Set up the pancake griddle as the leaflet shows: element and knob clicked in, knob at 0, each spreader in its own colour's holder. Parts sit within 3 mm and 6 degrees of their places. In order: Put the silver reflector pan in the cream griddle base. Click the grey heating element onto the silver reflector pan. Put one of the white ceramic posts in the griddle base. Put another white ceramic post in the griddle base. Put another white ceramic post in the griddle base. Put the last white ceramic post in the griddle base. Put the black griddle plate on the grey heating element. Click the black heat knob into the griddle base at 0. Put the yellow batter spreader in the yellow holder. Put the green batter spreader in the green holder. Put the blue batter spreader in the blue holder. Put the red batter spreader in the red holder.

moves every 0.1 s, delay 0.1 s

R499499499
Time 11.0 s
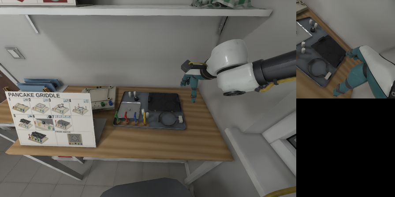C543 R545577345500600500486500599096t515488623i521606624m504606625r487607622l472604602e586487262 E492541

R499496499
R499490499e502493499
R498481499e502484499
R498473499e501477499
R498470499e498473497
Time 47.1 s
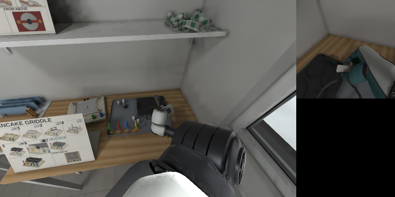C546 R525651376475575561593502536005t513533624i517561626m507545563r490541557l478541551e576615287 E451546

R470485557499476501500
R472486556500475501500
R475487551500476501500
R479488545499477501500
R483489538499480501500
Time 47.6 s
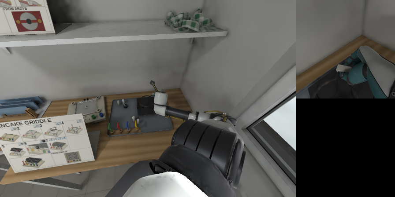C546 R510645402451575544571504571005t515533624i515561625m507545563r490542556l478541551e576602308 E451546

R487490531500483502500
R490492523501487502500
R493494516501490501500
R496495508t508533485i506470486r500501500
R499497502500498500500
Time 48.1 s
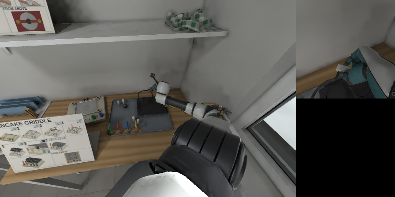C546 R505641415440574530551506586005t515533625i515561625m507545563r490542556l478541551e573598316 E451546

hold
hold
hold
hold
Rt504533485
hold
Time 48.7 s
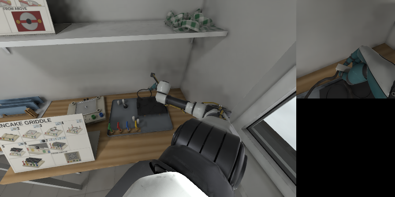C546 R505641415440574530550506586005t518533625i515561625m507545563r490543556l478541551e573598317 E451546

R500498498
hold
hold
hold
B502501502
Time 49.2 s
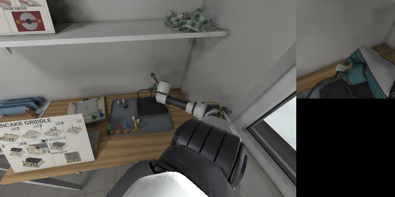C546 R505641415440574530550506586005t517533625i515561625m507545563r490543556l478541551e573597317 E451546

B508507510
B518515521
B528524533
B535530542
R493499501 B541535548
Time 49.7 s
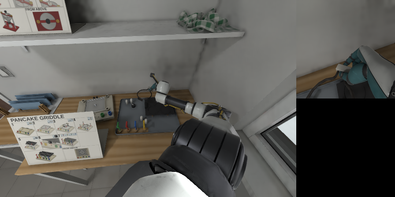C546 R503641415440574530550506586005t517533625i515561625m507545563r490543556l478541551e573598315 E451546

B544539552
Rt503533485i506470485 B545540555
B543538553
B541536549
B534530541
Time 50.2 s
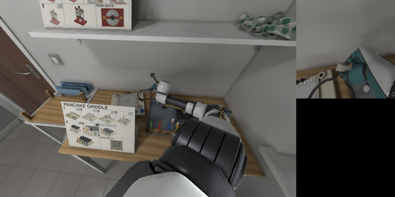C546 R505641415440574530550505586005t515533625i516561625m507545563r490543556l478541551e578598315 E451546

B527523533
B519515522
B509507510
hold
hold
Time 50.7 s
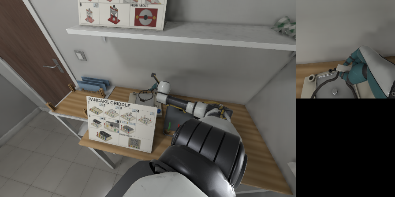C546 R507642415440574530550506586005t515533624i516561625m507545563r490543556l478541551e576597316 E451546

hold
hold
Rt507533485
hold
hold
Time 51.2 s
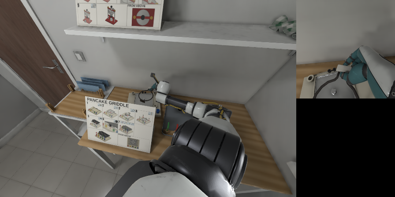C546 R505641415440574530550506586005t514533624i516561625m507545563r490543556l478541551e573598317 E451546

hold
hold
hold
R496499502500497500500
R493499505499494500500
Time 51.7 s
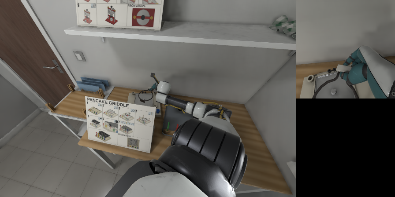C546 R505641415440574530550506586005t514533624i516561625m507545563r490543556l478541551e573598317 E451546

R490499509500491500500
R489499510500489500500
R488501512500487500500t508533485
R487501513500487500500
R486501513500487500500
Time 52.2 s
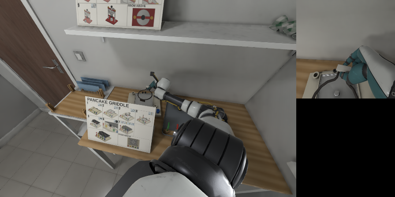C546 R500643420435574518533506594005t515533624i516561625m507545563r490543556l478541551e567601319 E451546

R487502512500487500500
R487503512500487500500
R488504512501488500500
R489506510501489499500
R491507509500490499500
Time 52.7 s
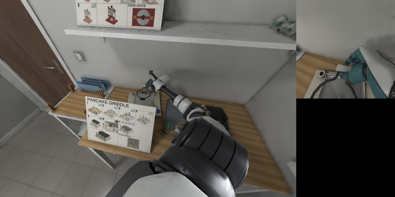C546 R493645426433574504512506599005t515533625i516561625m507545563r490543556l478541551e555604324 E451546

R493509507500492500500
R495511505500494500500
R497516502
R499517499
R500512498
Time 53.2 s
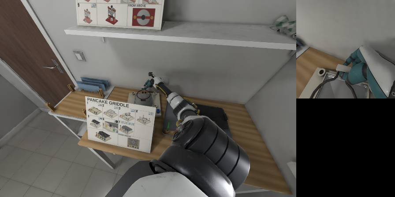C546 R490653429433574496501506600005t516533625i516561625m507545563r490543556l478541551e544604328 E451546

hold
hold
hold
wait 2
R499496497
hold
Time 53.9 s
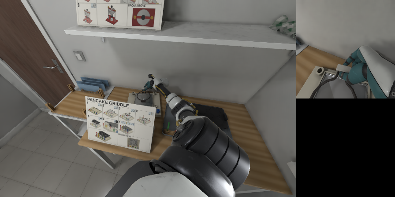C546 R490655430433574496501506600005t516533625i516561625m507545563r490543556l478541551e542605328 E451546

hold
hold
hold
R500499498501499500500
R500500498
R500501497502499499500
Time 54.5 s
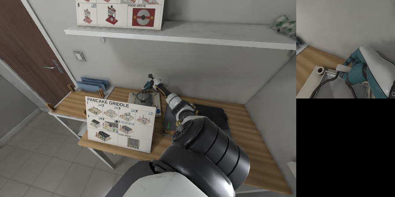C546 R490655429433574496500505600005t516533625i516561625m507545563r490543556l478541551e542605328 E451546

R500502497502499499500
R500502497
R500502498
R500502498
R500502498
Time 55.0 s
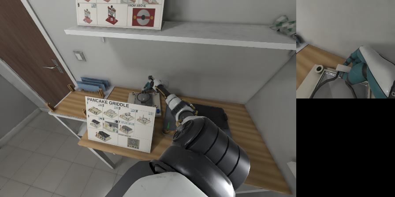C546 R490657429434575497499503600005t516533625i516561625m507545563r490543556l478541551e542605328 E451546

R500502498
R500502498
R500502498
R500503498
R500503498
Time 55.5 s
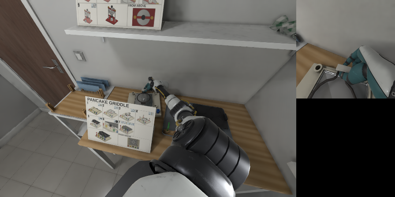C546 R490660429434575497499503600005t516533625i516561625m507545563r490543556l478541551e540606328 E451546

R500502498
hold
hold
hold
R500501498
R500505497
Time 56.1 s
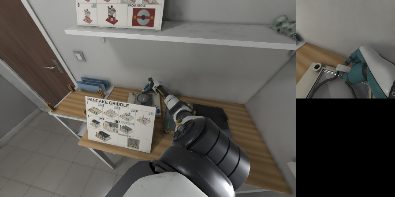C546 R490661429434575497499503600005t516533625i516561625m507545563r490543556l478541551e539606328 E451546

R500508497
R500512497
R500514497
R499516497
R499516497t501534485i505470486
